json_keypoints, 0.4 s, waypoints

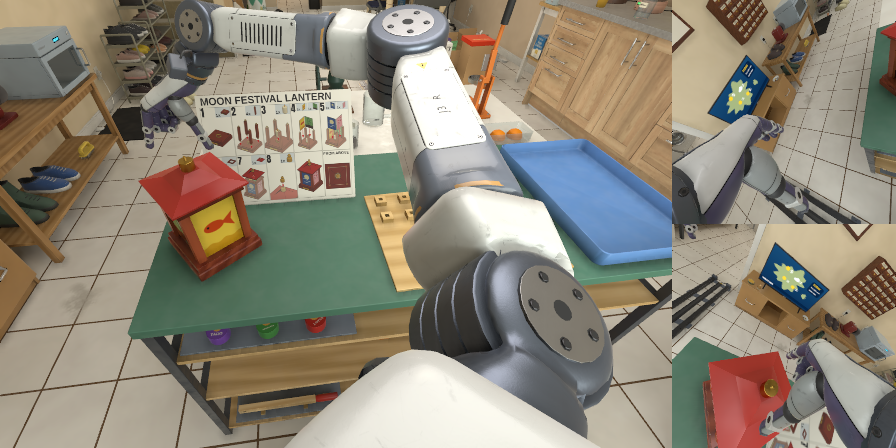R 678 -346 293, 0 1 -100, 82 57 0, 70, tips 15 -11 123, 15 105 124, 6 44 78, -10 40 66, -21 39 59. L 594 52 274, 0 0 -100, -100 0 0, 96, tips 15 12 123, 21 -106 124, 4 -106 125, -13 -107 122, -28 -104 102. Base. Head -54 44. Camera 98 -67 620, 42 -58 -69, -81 -58 0
{"right": {"points": [678.1, -347.2, 413.1, 640.5, -371.3, 293.0, 714.9, -320.1, 293.3], "thumb": [15.1, -11.2, 123.3], "index": [15.4, 104.6, 124.1], "middle": [5.9, 43.6, 77.6], "ring": [-9.9, 40.2, 65.9], "little": [-21.0, 39.2, 59.5]}, "left": {"points": [594.0, 52.3, 393.7, 535.9, 52.1, 273.8, 651.9, 52.3, 273.7], "thumb": [15.0, 12.0, 123.1], "index": [21.1, -105.6, 124.2], "middle": [4.0, -106.2, 125.3], "ring": [-12.6, -106.9, 121.5], "little": [-28.1, -104.4, 102.2]}, "base": [0.0, 0.0, 0.000], "head": [-0.947, 0.768]}

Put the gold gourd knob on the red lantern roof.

{"right": {"points": [673.0, -352.0, 413.1, 641.9, -371.6, 293.0, 703.2, -329.4, 293.2], "thumb": [15.0, -0.4, 124.0], "index": [14.9, 92.0, 125.3], "middle": [6.2, 43.2, 75.2], "ring": [-9.9, 40.3, 65.2], "little": [-21.4, 39.2, 58.8]}, "left": {"points": [593.9, 52.3, 393.7, 535.8, 52.2, 273.7, 651.8, 52.3, 273.6]}, "base": [0.0, 0.1, 0.000]}
